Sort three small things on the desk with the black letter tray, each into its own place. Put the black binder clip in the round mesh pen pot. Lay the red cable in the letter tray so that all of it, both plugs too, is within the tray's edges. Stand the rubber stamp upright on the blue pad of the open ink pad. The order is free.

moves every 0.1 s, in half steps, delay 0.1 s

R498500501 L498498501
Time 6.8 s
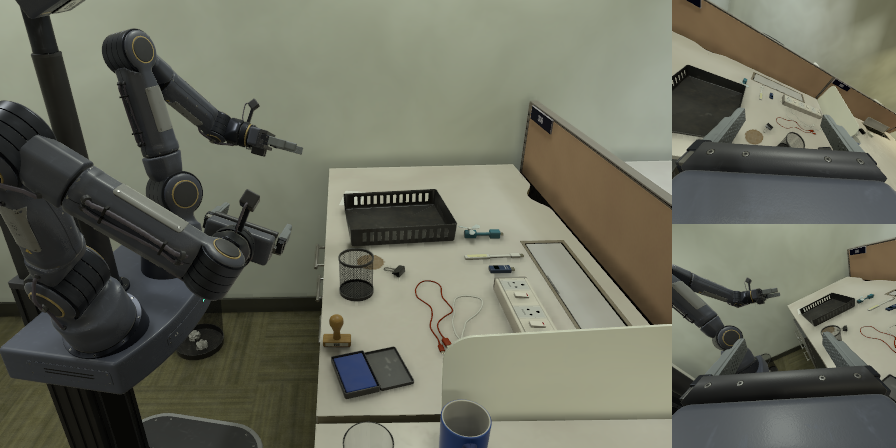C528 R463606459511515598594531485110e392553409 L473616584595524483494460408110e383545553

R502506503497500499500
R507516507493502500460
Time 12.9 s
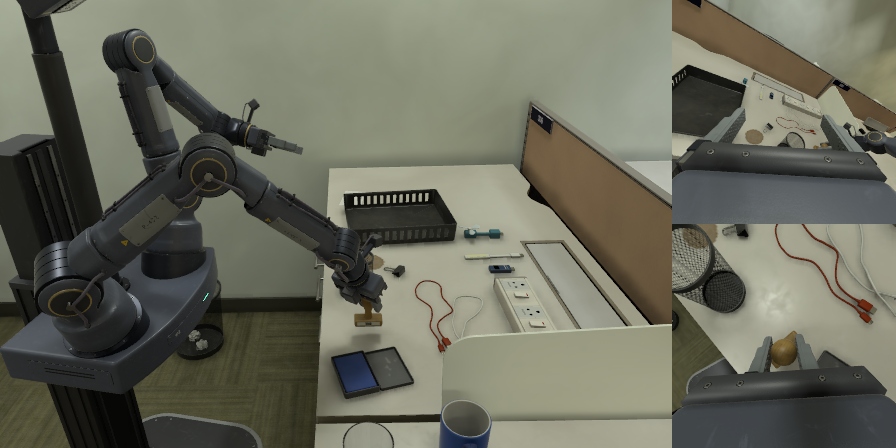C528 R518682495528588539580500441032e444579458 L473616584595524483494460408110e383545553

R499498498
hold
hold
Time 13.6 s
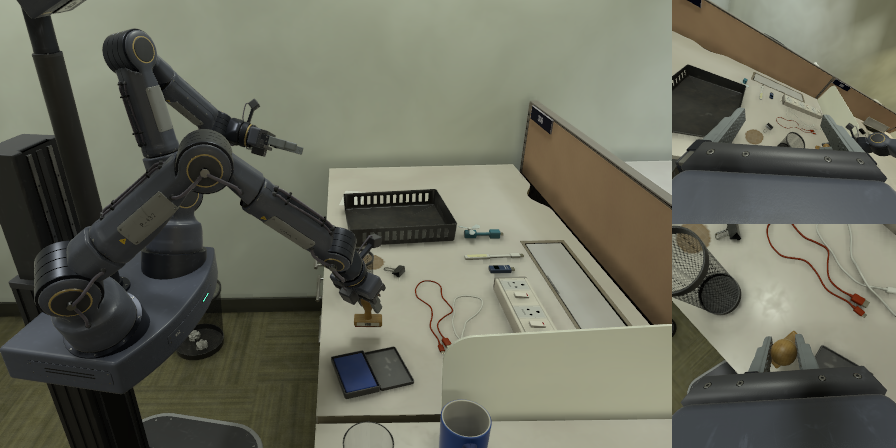C528 R517681491533587535573500432032e442576458 L473616584595524483494460408110e383545553

R489498460500538500500
R489498457500540500500
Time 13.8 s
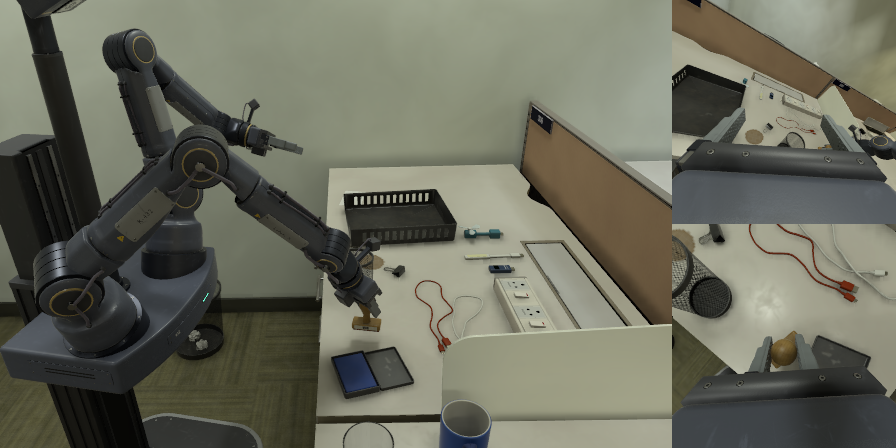C528 R516682487538587531563500422032e440574459 L473616584595524483494460408110e383545553

R489496457500540500500
R489498457500538500500
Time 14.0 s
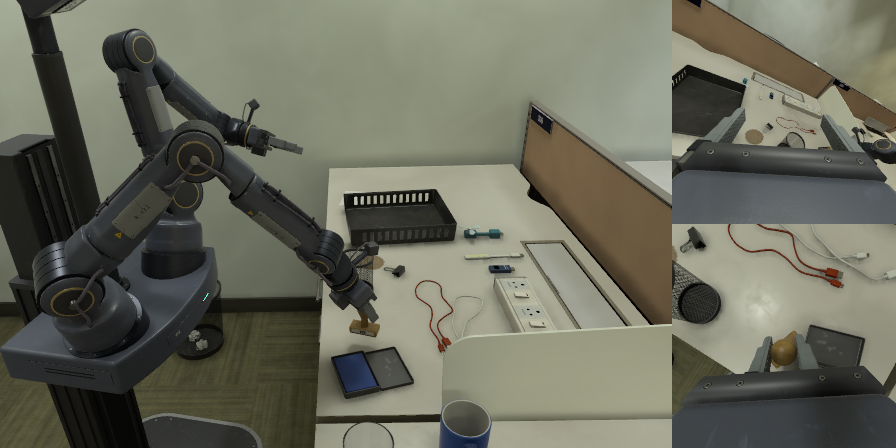C528 R516681483542587525551500414032e438573461 L473616584595524483494460408110e383545553

R488498455499540498500
R488498458499538498500
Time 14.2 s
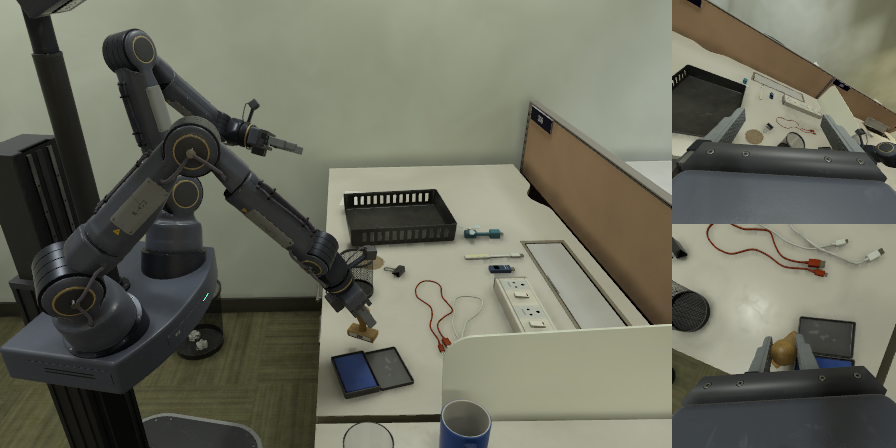C528 R515681478545587519538500408032e436571463 L474616584595524483494460408110e383545553

R488498458500540500500
R487500456498540501500
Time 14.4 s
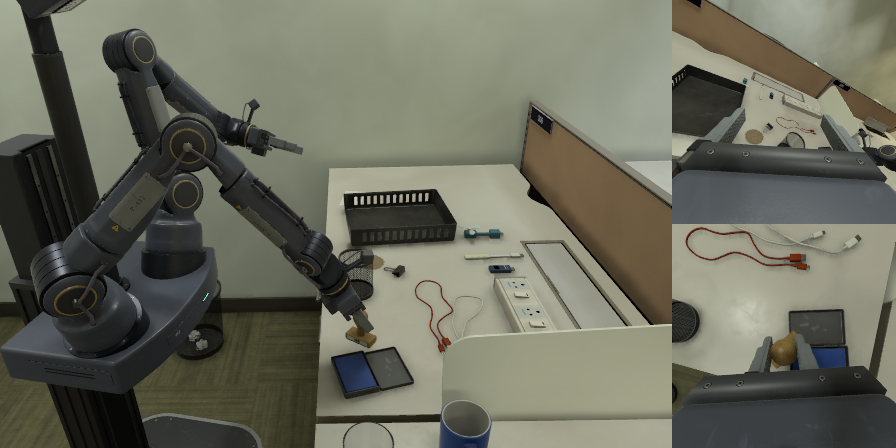C528 R513681474547587512525500403032e434571467 L473616584595524483494460408110e383545553

R487500456498540501500
R487498456500538500500
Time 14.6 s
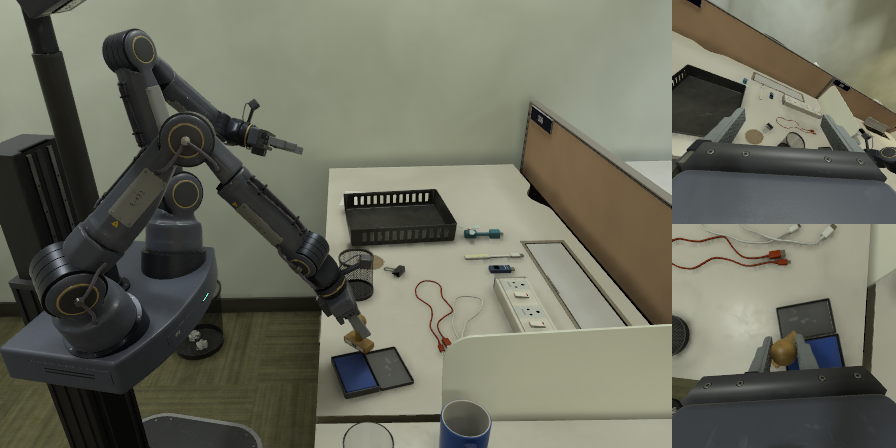C528 R512681469548588504510500400032e432571473 L473616584595524483494460408110e383545553

R487498456500538500500
R487500456500538500500
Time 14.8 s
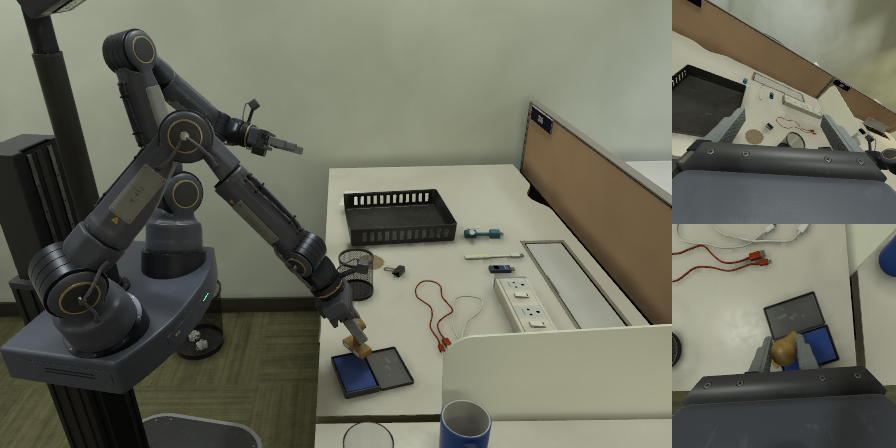C528 R511681465548588498496500400032e431572477 L474616584595524483494460408110e383545553

R486500459499538498500e484530565
R486504459499534498500e487536565
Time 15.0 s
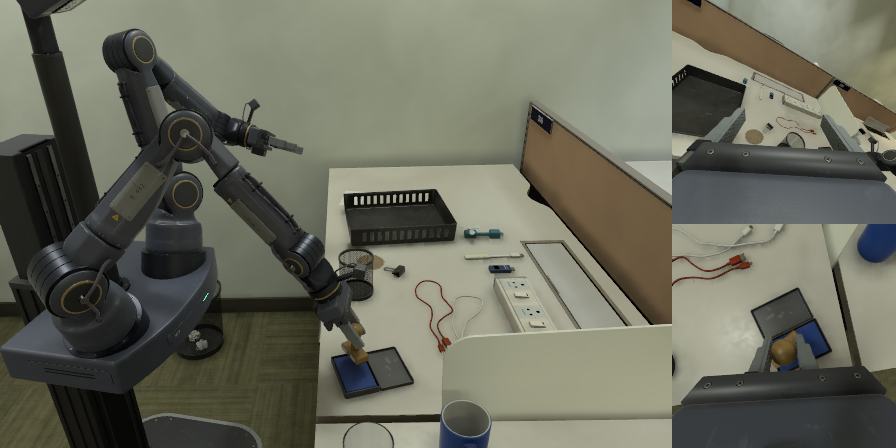C528 R510682460548587491482500402032e429575483 L474616584595524483494460408110e383545553

R489516471500522500500e499534543
R494524483500508500500e512520511
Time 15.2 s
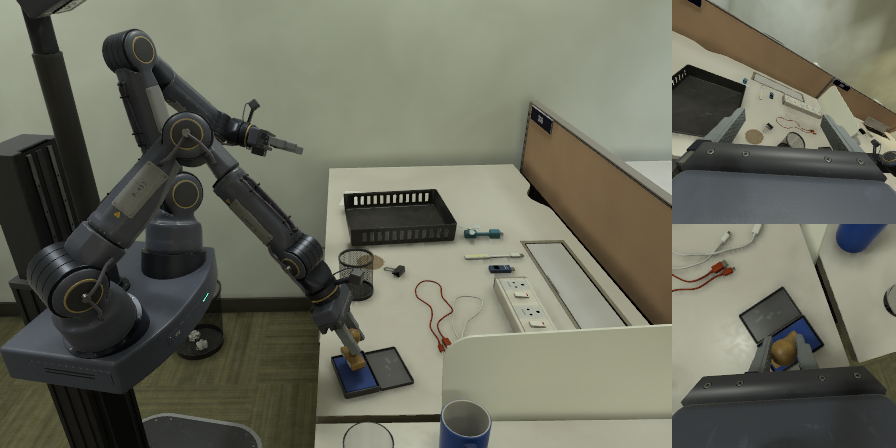C528 R509683457547587487473500404032e429578488 L473616584595524483494460408110e383545553

R496526490e515510493
R495520496500500500528e511506491
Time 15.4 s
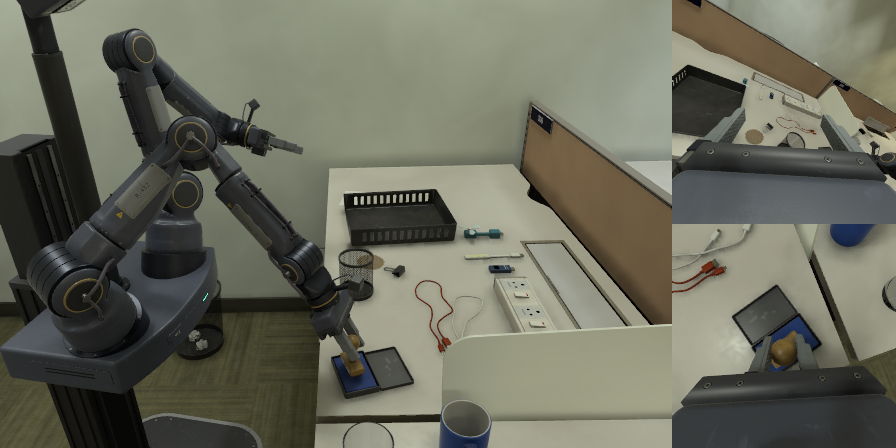C528 R509686456547587487473500404032e431579488 L474616584595524483494460408110e383545553

Re506504494
hold
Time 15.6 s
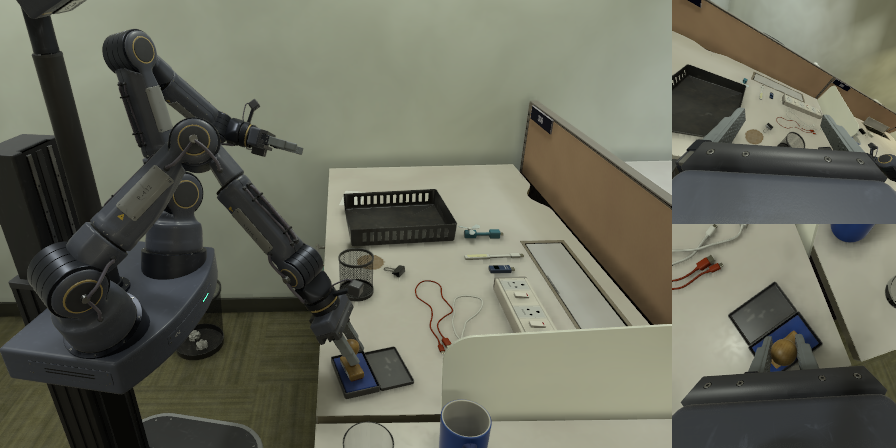C528 R508687456547587486473500404037e431580487 L474616584595524483494460408110e383545552

hold
hold
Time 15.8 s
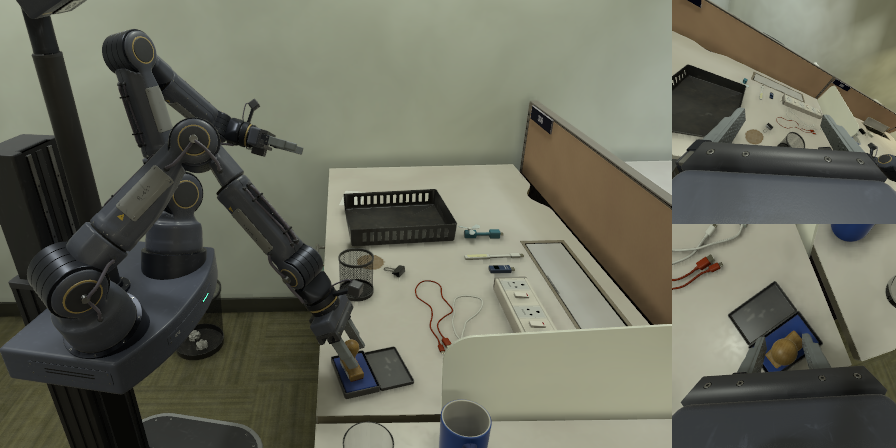C528 R508687456547587487473500404060e431580487 L474616584595524483494460408110e383545552

R499498498
hold
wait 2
